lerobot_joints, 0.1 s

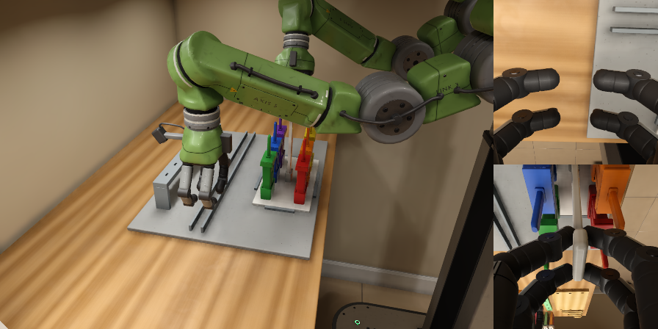R joints -16 -27 68 81 147 148 -34, 401 6 201, -3 44 -90, -100 -4 2, 1, tips 19 -6 146, 18 11 146, -18 11 146, -18 -8 146. L joints 13 -5 60 56 125 142 -159, 513 298 139, 0 0 -100, 0 -100 0, 24, tips 19 20 130, 18 -20 130, -18 -20 131, -18 20 131. Torso joints 828. Base. Camera 297 865 549, 21 -85 -49, -97 -24 0
{"right_j1.pos": -15.9, "right_j2.pos": -27.1, "right_j3.pos": 67.7, "right_j4.pos": 80.5, "right_j5.pos": 147.2, "right_j6.pos": 148.5, "right_j7.pos": -33.8, "right_grip.pos": 1, "right_thumb_x.pos": 18.5, "right_thumb_y.pos": -5.6, "right_thumb_z.pos": 145.7, "right_index_x.pos": 18.4, "right_index_y.pos": 11.3, "right_index_z.pos": 145.7, "right_middle_x.pos": -18.4, "right_middle_y.pos": 11.0, "right_middle_z.pos": 146.0, "right_ring_x.pos": -18.4, "right_ring_y.pos": -8.0, "right_ring_z.pos": 145.7, "left_j1.pos": 13.1, "left_j2.pos": -5.4, "left_j3.pos": 60.1, "left_j4.pos": 55.6, "left_j5.pos": 124.5, "left_j6.pos": 142.2, "left_j7.pos": -158.6, "left_grip.pos": 19, "left_thumb_x.pos": 18.8, "left_thumb_y.pos": 20.0, "left_thumb_z.pos": 130.1, "left_index_x.pos": 18.4, "left_index_y.pos": -20.0, "left_index_z.pos": 130.4, "left_middle_x.pos": -18.4, "left_middle_y.pos": -20.2, "left_middle_z.pos": 130.8, "left_ring_x.pos": -18.4, "left_ring_y.pos": 20.3, "left_ring_z.pos": 130.5, "t1.pos": 828.4, "forward.pos": 0.0, "left.pos": 0.0, "turn_left.pos": 0.0}

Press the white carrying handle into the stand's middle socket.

{"right_j1.pos": -15.8, "right_j2.pos": -26.8, "right_j3.pos": 65.3, "right_j4.pos": 81.5, "right_j5.pos": 148.9, "right_j6.pos": 146.2, "right_j7.pos": -32.6, "right_grip.pos": 0, "right_thumb_x.pos": 18.3, "right_thumb_y.pos": 22.5, "right_thumb_z.pos": 127.6, "right_index_x.pos": 18.4, "right_index_y.pos": -31.6, "right_index_z.pos": 112.8, "right_middle_x.pos": -18.4, "right_middle_y.pos": -32.5, "right_middle_z.pos": 113.8, "right_ring_x.pos": -18.4, "right_ring_y.pos": 32.5, "right_ring_z.pos": 115.2, "left_j1.pos": 13.1, "left_j2.pos": -5.4, "left_j3.pos": 59.9, "left_j4.pos": 55.6, "left_j5.pos": 124.6, "left_j6.pos": 142.1, "left_j7.pos": -158.5, "left_grip.pos": 19, "left_thumb_x.pos": 18.8, "left_thumb_y.pos": 19.9, "left_thumb_z.pos": 130.1, "left_index_x.pos": 18.4, "left_index_y.pos": -20.3, "left_index_z.pos": 129.9, "left_middle_x.pos": -18.4, "left_middle_y.pos": -20.9, "left_middle_z.pos": 130.6, "left_ring_x.pos": -18.4, "left_ring_y.pos": 20.5, "left_ring_z.pos": 130.5, "t1.pos": 828.8, "forward.pos": 0.0, "left.pos": -0.1, "turn_left.pos": 0.0}
